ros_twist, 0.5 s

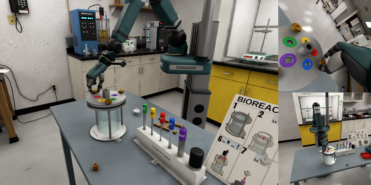R 481 369 203, 14 -7 -99, 63 78 4, 10, tips 15 28 124, 16 63 125, 7 44 65. Base. Camera 206 1105 478, 7 -93 -35, -100 -8 1

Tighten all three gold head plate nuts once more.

twist: {linear: {x: 0.001, y: -0.002, z: 0.001}, angular: {x: 0.28, y: 0.27, z: -0.50}}
gripper: {position: 0.000}
thumb: {thumb_x: 0.003, thumb_y: 0.024, thumb_z: -0.012}
index: {index_x: 0.003, index_y: -0.022, index_z: -0.013}
middle: {middle_x: 0.000, middle_y: 0.002, middle_z: -0.002}
cmd_vel: {linear: {x: 0.000, y: 0.000}, angular: {z: 0.000}}
